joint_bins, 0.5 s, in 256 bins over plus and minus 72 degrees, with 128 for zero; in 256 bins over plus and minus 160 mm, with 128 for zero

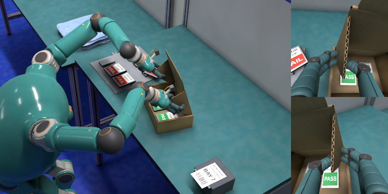R joints 145 76 -100 115 66 -59 171, 633 -153 128, 78 12 -61, 6 -99 -11, 0, tips 0 -5 145, 12 9 146, -12 9 145. L joints 134 57 -79 105 -112 81 -2, 619 56 125, 72 -4 -69, 6 -99 12, 0, tips 0 4 143, 12 -10 147, -12 -11 144. Torso joints 369. Base. Camera 189 -1343 1327, 18 72 -67, 97 -22 2

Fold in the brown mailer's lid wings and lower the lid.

77 139 173 149 84 124 129 0 128 128 128 128 128 128 128 128 128 123 136 121 154 95 124 139 0 128 140 135 128 110 137 128 122 130 128 128 128 128
